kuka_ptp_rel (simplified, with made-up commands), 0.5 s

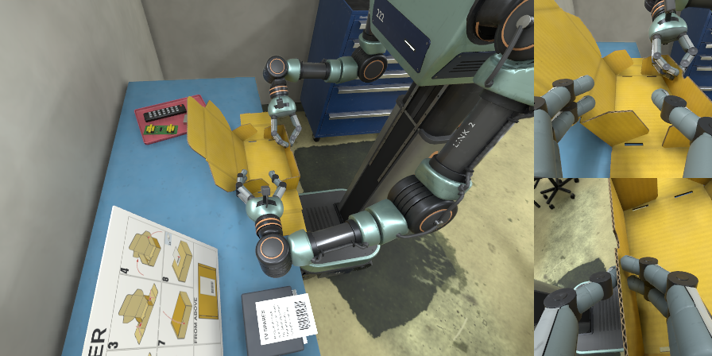R joints -16 -4 109 48 -98 15, 306 -41 56, -9 77 -63, 97 -8 -23, 0, tips 0 -7 144, 12 5 145, -12 10 146. L joints 6 14 73 95 -94 -13, 432 116 106, -2 -99 -15, -100 3 -3, 58, tips 0 38 145, 12 -37 146, -12 -37 147. Torso joints 783. Base. Camera 516 517 662, -15 -57 -81, -98 18 6

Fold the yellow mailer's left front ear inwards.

R: PTP_REL {A1 -0.08, A2 -0.02, A3 0.07, A4 -0.03, A5 0.01, A6 -0.03}
R: GRIP(0.2)
L: PTP_REL {A1 -3.40, A2 -1.78, A3 1.60, A4 -1.76, A5 1.69, A6 -1.96}
L: GRIP(58.3)
